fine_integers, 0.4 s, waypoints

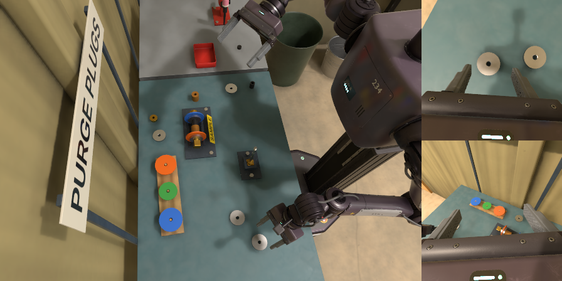R 450 -154 1271, 74 45 -50, 51 -86 -1, 110. L 395 281 869, 45 16 -88, 33 -94 0, 70. Base. Camera 615 379 1819, -9 -44 -89, -99 16 1
44952,-15412,127133,-24152,-6566,-13971,11000,39528,28097,86922,-29234,-4966,-7414,7000,0,0,0

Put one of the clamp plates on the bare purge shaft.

45027,-15388,127098,-24154,-6575,-13976,11000,41608,29434,82049,-29787,-2952,-7661,7000,-10,14,3
